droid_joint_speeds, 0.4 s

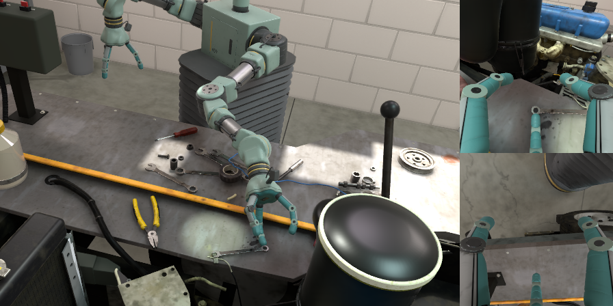R joints 113 25 -97 90 -107 114 117, 505 -110 121, 0 0 -100, 0 100 0, 142, tips 0 -82 147, 71 41 147, -71 41 147. L joints 79 8 87 74 132 38 -107, 572 751 47, 47 79 -39, 81 -21 54, 93, tips 0 51 146, 44 -26 147, -52 -32 145. Torso joints 177. Camera 1146 1162 796, -56 -57 -60, -75 65 9

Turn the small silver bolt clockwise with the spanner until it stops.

[0.00, 0.00, 0.00, 0.00, 0.00, 0.00, 0.00, 0.00, 0.000, 0.000, 0.000, 0.000, 0.000, 0.000, 0.000, 0.000, 0.000, -0.09, 0.04, -0.07, -0.07, 0.18, -0.11, 0.02, 0.46, 0.000, 0.000, 0.000, 0.000, 0.000, 0.000, 0.000, 0.002, -0.003, 0.000]
